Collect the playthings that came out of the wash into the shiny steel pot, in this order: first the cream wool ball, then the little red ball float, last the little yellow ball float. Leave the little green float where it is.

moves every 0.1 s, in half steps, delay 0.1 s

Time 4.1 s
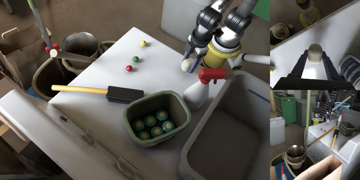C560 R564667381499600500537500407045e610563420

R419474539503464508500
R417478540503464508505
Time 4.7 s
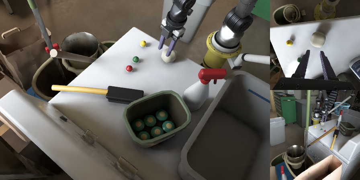C560 R540660393492600501567506426031e603564423

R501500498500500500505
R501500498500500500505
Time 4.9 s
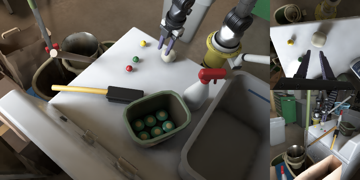C560 R540660393492600501567506426026e602564423

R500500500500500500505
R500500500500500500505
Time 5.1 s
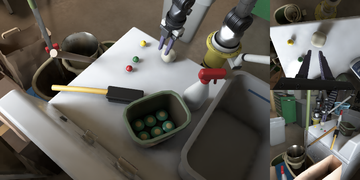C560 R540660393492600501567506426021e602564423

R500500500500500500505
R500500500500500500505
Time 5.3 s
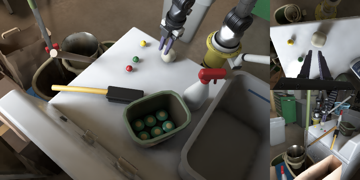C560 R540660393492600501567506426016e602564423

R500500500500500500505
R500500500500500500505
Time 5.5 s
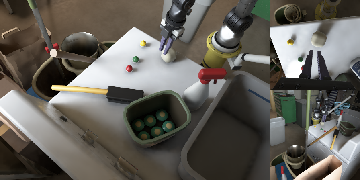C560 R540660393492600501567506426011e602564423

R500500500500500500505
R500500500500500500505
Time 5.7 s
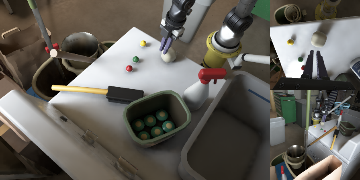C560 R540660393492600501567507426006e602564422

R500500500500500500540
R507496503499504497540
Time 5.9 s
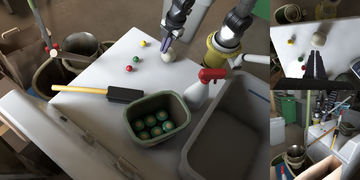C560 R540660393492600501567507426004e602564422

R515490510498512495540
R523488513498518495540
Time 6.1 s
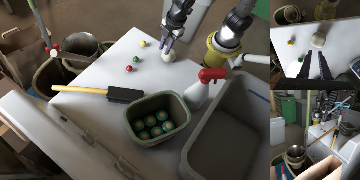C560 R541659394494600501564505424036e603564423

R528492515499520493540
R530498516499518493530
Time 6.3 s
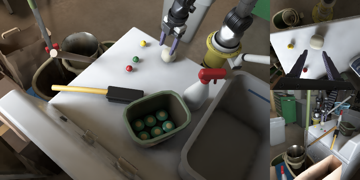C560 R544658395495600501560503420057e604564424

R526504515499516493500
R519506511498512495500
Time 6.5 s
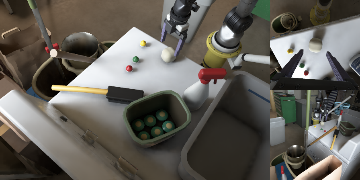C560 R547658397498600500555501416080e606563425

R508502506499506497500
hold
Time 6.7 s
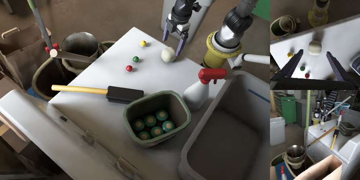C560 R548659398500600500551500414080e607563426

hold
R500504500
R500524500
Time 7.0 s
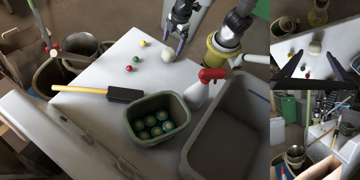C560 R548659398500600500551500414080e607563426

R500544500
R500556500
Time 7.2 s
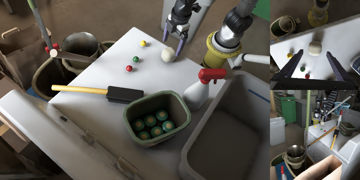C560 R548661398500600500551500414080e606563426

R500560500
R500550500
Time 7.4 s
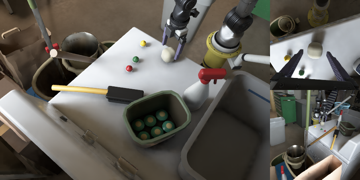C560 R548668398500600500551500414080e602565423

R500536500
R498518499
